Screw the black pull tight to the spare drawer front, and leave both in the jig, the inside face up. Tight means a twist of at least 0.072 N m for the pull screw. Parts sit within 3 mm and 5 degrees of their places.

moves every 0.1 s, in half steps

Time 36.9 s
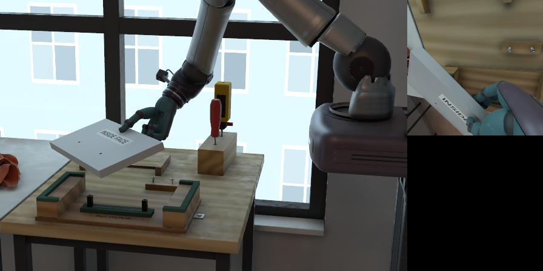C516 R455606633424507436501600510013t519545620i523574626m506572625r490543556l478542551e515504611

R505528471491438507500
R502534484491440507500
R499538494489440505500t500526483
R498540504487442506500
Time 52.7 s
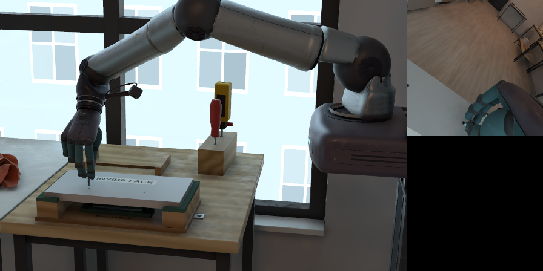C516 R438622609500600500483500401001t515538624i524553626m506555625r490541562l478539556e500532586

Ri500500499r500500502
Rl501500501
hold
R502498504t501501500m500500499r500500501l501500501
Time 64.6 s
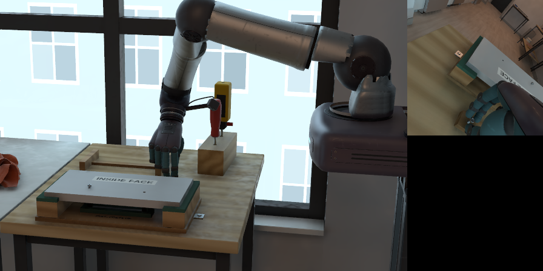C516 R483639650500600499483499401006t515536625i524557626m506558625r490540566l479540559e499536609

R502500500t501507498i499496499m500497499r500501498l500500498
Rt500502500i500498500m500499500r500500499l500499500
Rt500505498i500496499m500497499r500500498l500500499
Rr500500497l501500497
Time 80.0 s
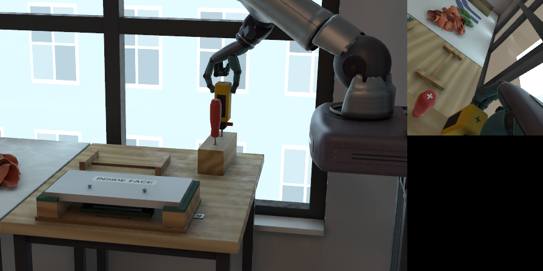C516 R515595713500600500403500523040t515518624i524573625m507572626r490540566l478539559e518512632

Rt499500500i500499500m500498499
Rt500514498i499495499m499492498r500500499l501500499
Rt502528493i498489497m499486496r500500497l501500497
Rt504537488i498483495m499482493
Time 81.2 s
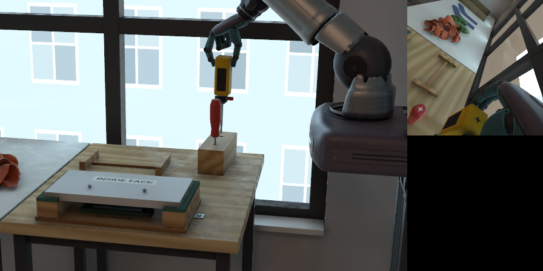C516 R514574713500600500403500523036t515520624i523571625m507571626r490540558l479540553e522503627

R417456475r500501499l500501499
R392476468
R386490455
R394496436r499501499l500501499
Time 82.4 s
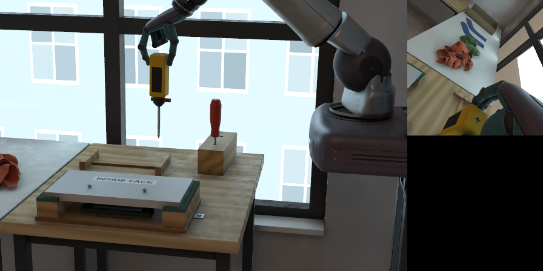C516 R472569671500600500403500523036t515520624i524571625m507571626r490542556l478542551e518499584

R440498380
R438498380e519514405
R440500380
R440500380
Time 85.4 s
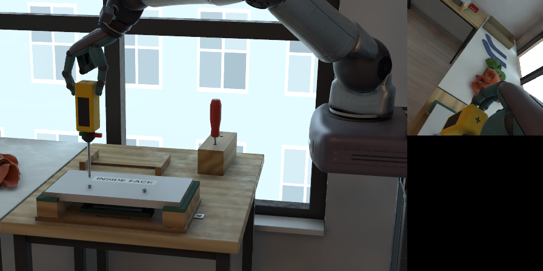C516 R438575608501600500403501523036t515520624i524571625m505570625r490543556l478542551e528512544

R500514502
R502510502
R504506502
R504504502
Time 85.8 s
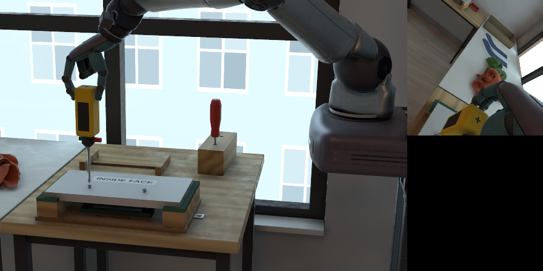C516 R438578608501600499403501523036t515520624i524571625m505570625r490543556l478542551e527513544

R502504502
R502504502
R502504502
R502502502
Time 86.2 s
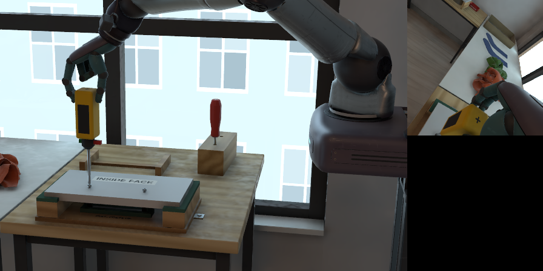C516 R438579608501600500403501523036t515520624i524571625m505570625r490543556l478542551e527513544

R502500502
hold
hold
R502502502
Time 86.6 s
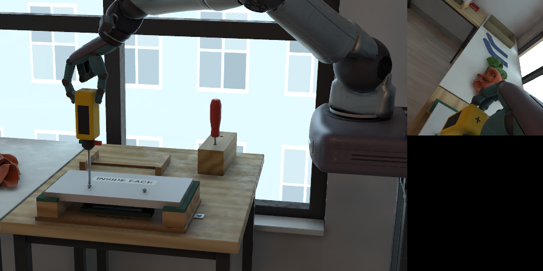C516 R438579608501600500403501523036t515520624i524571625m505570625r490543556l478542551e527513544

R502506502
R502510502
R504512502
R504512502
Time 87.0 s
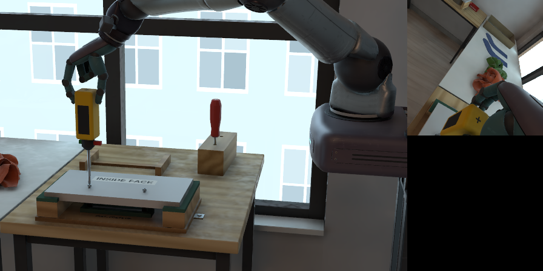C516 R438580608501600500403501523036t515520624i524570625m505570625r490543556l478542551e526513544

R504514502
hold
hold
hold
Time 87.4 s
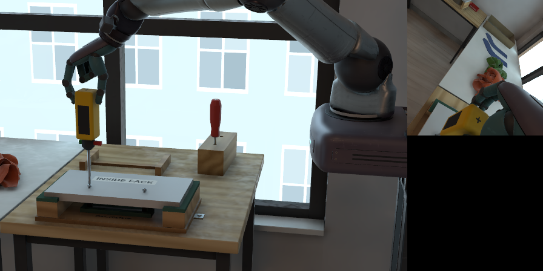C516 R438580608501600500403501523036t515520624i524570625m505570625r490543556l478542551e526513544

hold
R504514500
hold
hold
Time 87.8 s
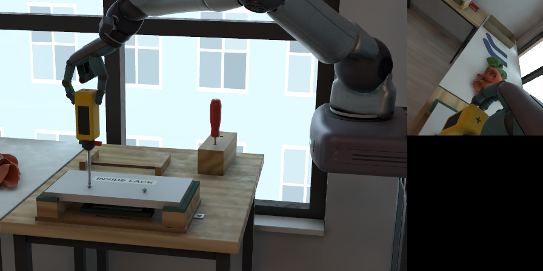C516 R438580608501600500403501523036t515520624i524570625m505570625r490543556l478542551e526514544

hold
hold
R504514502
hold
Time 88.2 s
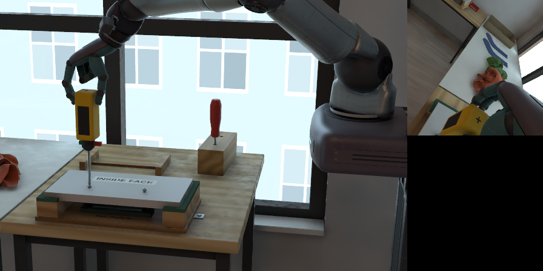C516 R438580608501600500403501523036t515520624i524570625m505570625r490543556l478542551e526514544

hold
hold
hold
hold
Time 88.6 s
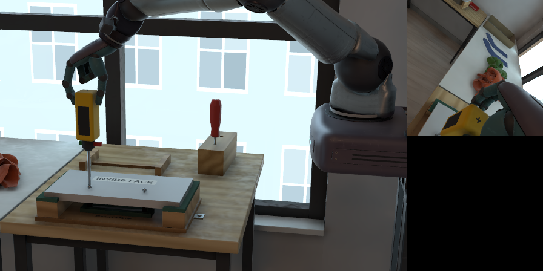C516 R438580608501600500403501523036t515520624i524570625m505570625r490543556l478542551e526514544

R504514500
hold
hold
hold
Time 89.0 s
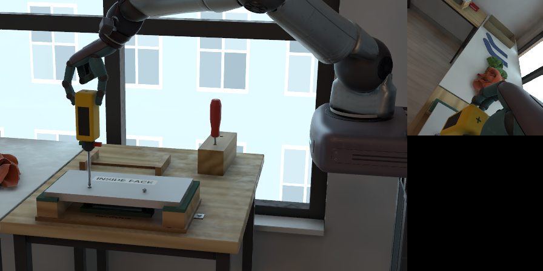C516 R438580608501600500403501523036t515520624i524570625m505570625r490543556l478542551e526514544

hold
hold
hold
hold
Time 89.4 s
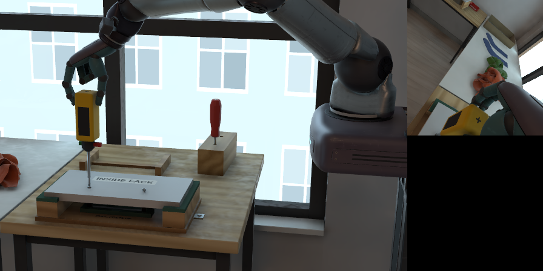C516 R438580608501600500403501523036t513520624i524570625m505571625r490543556l478542551e526514544

hold
R504512502
Rt509536488i497485496m500480492
hold
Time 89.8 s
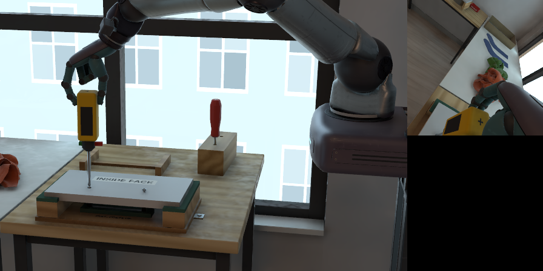C516 R438581608501600500402501522035t505519623i524567624m507571625r490543556l478542551e526514544

R504512502t515537488i497487497m499479492
Rt519537488i497489497
hold
Rt524538488
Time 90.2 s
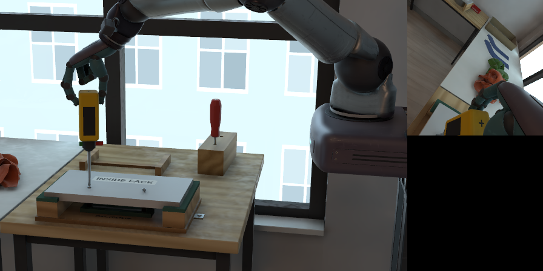C516 R438581608500600500402500520034t501519623i523565624m509571625r490543556l478542551e526513544

Rt526538488m497479492
R505510505t527539487
R504500504t528539487
R504492504500498498500
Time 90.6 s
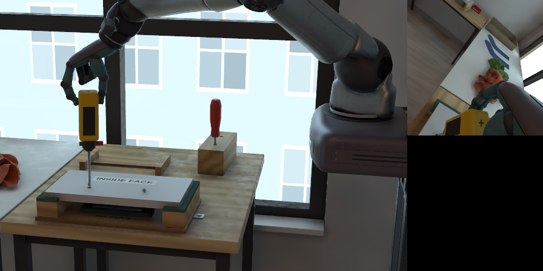C516 R438581608501600500402501520034t502519623i523565624m509571625r490543556l478542551e526513544

R504490504500470498500e493482525
R504488504500440500500e482468554
R504490502498416500500t525539486m496478491
R502490500498404500500t521539486i497487496
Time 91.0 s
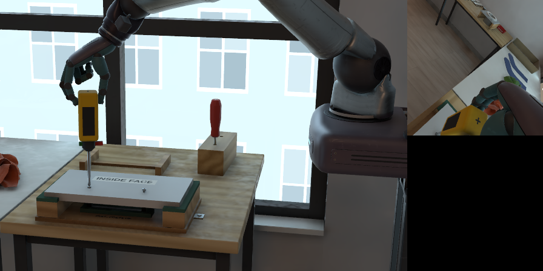C516 R438580608502600500402502482036t517519624i523570625m506570625r490543556l478542551e524509552

R502490500500404500500
R502488500500414502500t511538486i498483495m500482492
R502488502498442502500t504537487m500484493
R504490502498472500500t497536488i500482495m500486494
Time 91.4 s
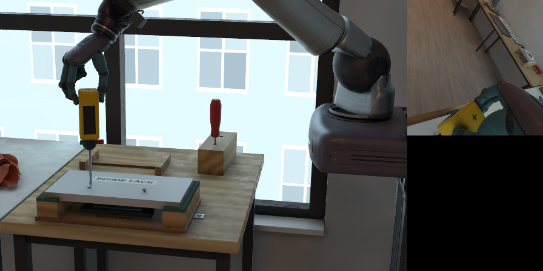C516 R438579608501600501421501439032t533521624i520571625m505565624r490543556l478542551e518506566

Rt491534489i501481495
Rt489534489
R502500502t489534488m501487494
R502498502500500500500t490535488
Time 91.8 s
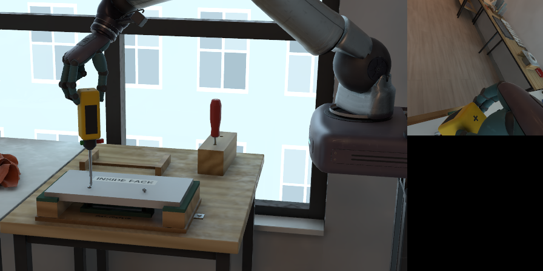C516 R438579608501600500421501438035t525520624i522571625m506568625r490543556l478542551e517506567

hold
R508488501500502500500
R520472500500510500500t496535488i499482495m499482492
R548464496500526500500
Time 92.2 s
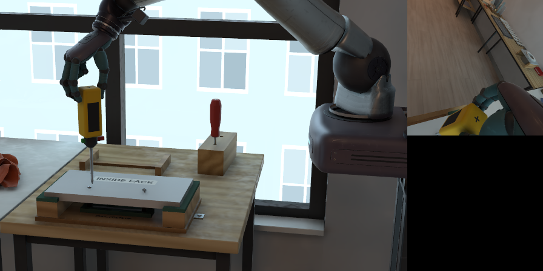C516 R440577608501600501420502441036t519520625i522571625m506570625r490543556l478542551e518505566

R585468490500550500500e578456428
R615478487500566500500e604454407
R629482485500574500500t498535488e619462400
R617486488500570500500
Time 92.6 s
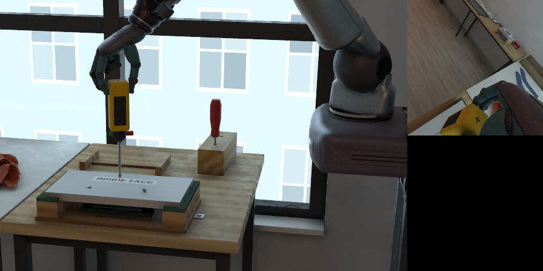C516 R458573605501600500403501475036t517520625i522571625m505570625r490543556l478542551e534498552

R596488491500558498500
R564492495500540498500
R534494498
hold
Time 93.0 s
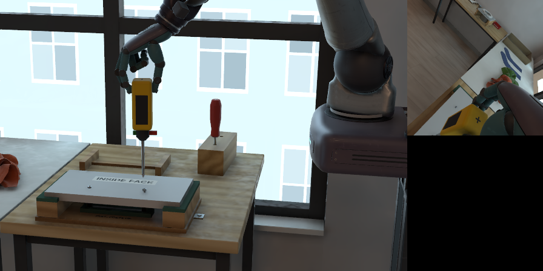C516 R469572604502600499400502497036t515520625i522571625m505570625r490543556l478542551e547496542

hold
hold
R506508499
R507518495
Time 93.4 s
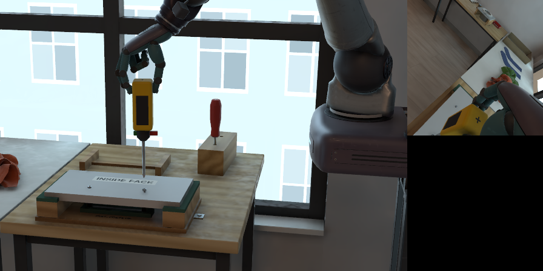C516 R469573604502600500400502497036t515520624i522571625m505570625r490543556l478542551e547497542

R507524495t500535488m500480492
R505520495500500502500
R504514500
R504510502
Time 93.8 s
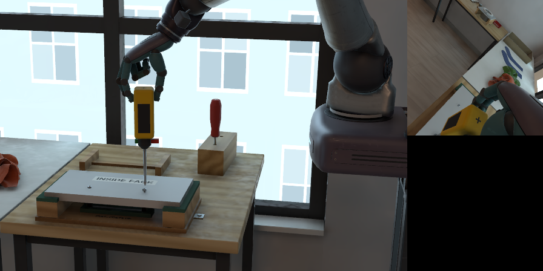C516 R469577603501600500400501497036t514520624i523570625m506571625r490543556l478542551e547497541

hold
hold
R502498502i499484496
hold
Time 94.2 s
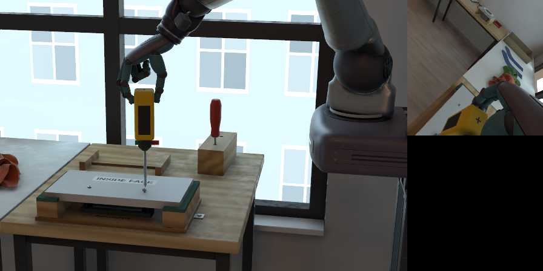C516 R470578603501600500400501497036t514520624i523570625m506571625r490543556l478542551e547497541

hold
R502498500500498500500
hold
R500498500
R502500502
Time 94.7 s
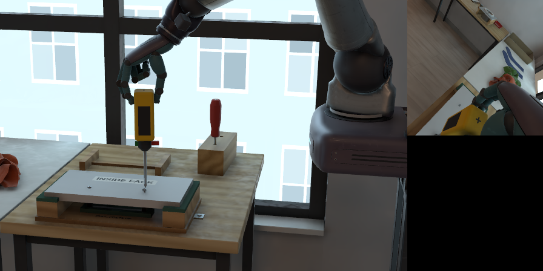C516 R469578603501600500400501496036t513520624i523570626m506571625r490543556l478542551e547497541

R502502502
R502504502
R502504502
R502504502
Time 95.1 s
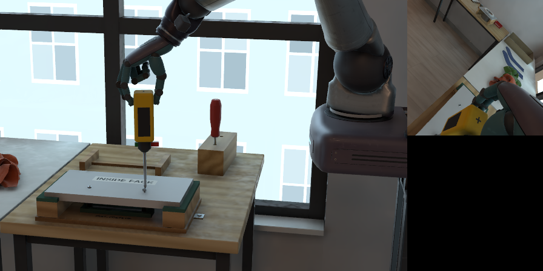C516 R469579603501600500400501496036t513520624i523570626m506571625r490543556l478542551e546498541

hold
hold
R504508502
R504512502t504536488
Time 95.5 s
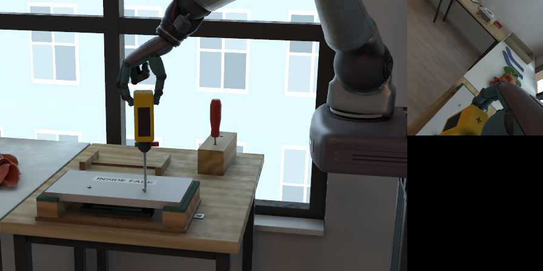C516 R469579603501600500400501496036t512520624i523570625m506571625r490543556l478542551e546498541

R504516502
R504518500
R504518500
R504518500t506536488i499483495m499481493
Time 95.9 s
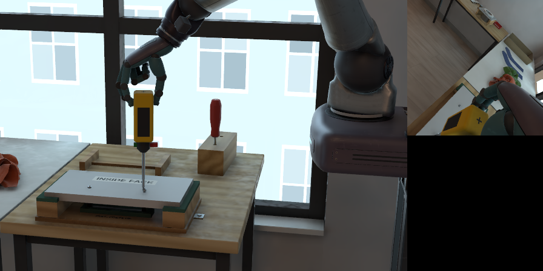C516 R469579603500600500400500496036t513519624i523569625m506570625r490543556l478542551e546498541

hold
R504518502
R504518502
hold
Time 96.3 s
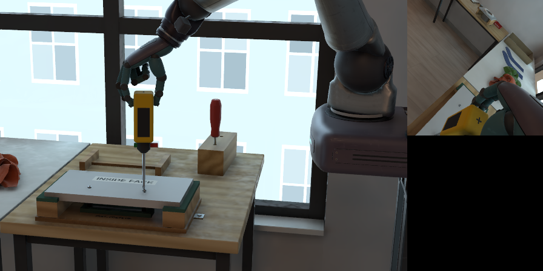C516 R469579603501600500400501496036t514519624i523569625m506570625r490543556l478542551e546498541

hold
R504518500
hold
hold
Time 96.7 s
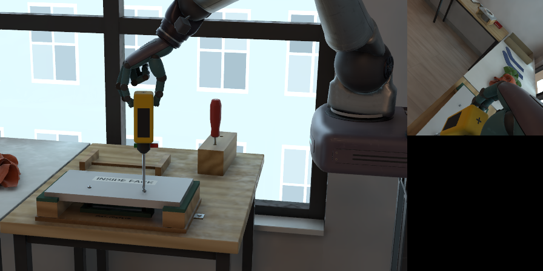C516 R469579603501600500400501496036t514519624i523569625m506570625r490543556l478542551e545498541

R504518502
hold
hold
hold
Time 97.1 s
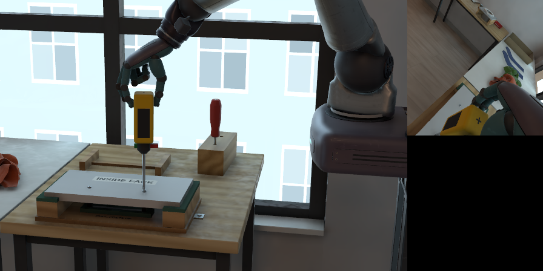C516 R469580603501600500400501496036t514519624i523569625m506570625r490543556l478542551e545498541

R504518502500500500500
hold
hold
hold
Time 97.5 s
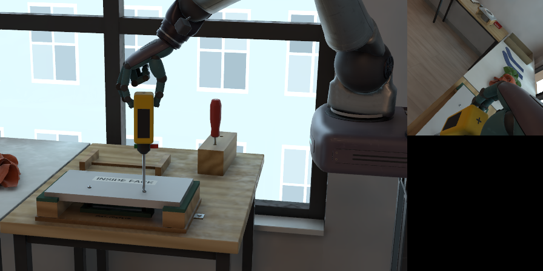C516 R469580603500600500400500496036t514519624i523569625m506570625r490543556l478542551e545498541

hold
hold
hold
R504518500
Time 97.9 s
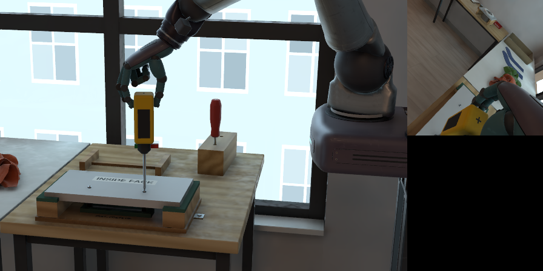C516 R469580603500600500400500496036t514519624i523569625m506570625r490543556l478542551e545498541

hold
hold
hold
hold
